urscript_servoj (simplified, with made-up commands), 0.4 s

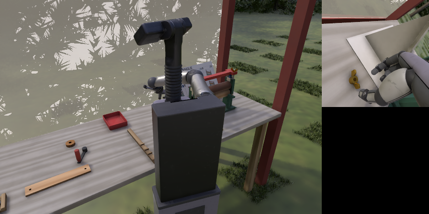R joints 101 18 62 71 -106 -86 115, 611 -114 82, 0 0 -100, 48 -87 0, 21, tips 12 16 104, 13 62 105, 6 36 62, -8 34 55. Torso joints 708. Base. Camera -705 249 771, 85 -22 -47, -27 -96 -3
servoj([1.7684, 0.3126, 1.0895, 1.2323, -1.8519, -1.4987, 2.0083])
rq_move(189)
set_thumb([0.012, 0.016, 0.104])
set_index([0.013, 0.062, 0.105])
set_middle([0.006, 0.036, 0.062])
set_ring([-0.008, 0.034, 0.055])
set_torso([0.708])
set_base([0.000, 0.000, 0.0000])

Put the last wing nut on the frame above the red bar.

servoj([1.7001, 0.3037, 1.0465, 1.1587, -1.8770, -1.4127, 1.9965])
rq_move(188)
set_base([0.000, 0.000, -0.0001])
